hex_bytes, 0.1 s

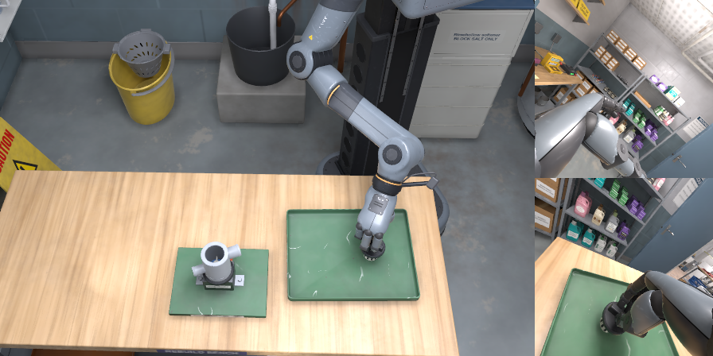R 219 1151 640, -2 100 -5, -49 -5 -87, 6, tips 17 36 123, 25 59 124, 6 58 124, -13 40 63. L 602 726 692, -82 12 -56, -57 2 82, 96, tips 17 13 122, 29 -106 123, 6 -107 125, -18 -107 121. Base. Camera 1222, -2 81 58, 100 2 0

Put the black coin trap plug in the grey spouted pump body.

77F87577A800800800FFF800800800800800800800800800800800800800800800800800800000800800800800800800800800800800800800800800800
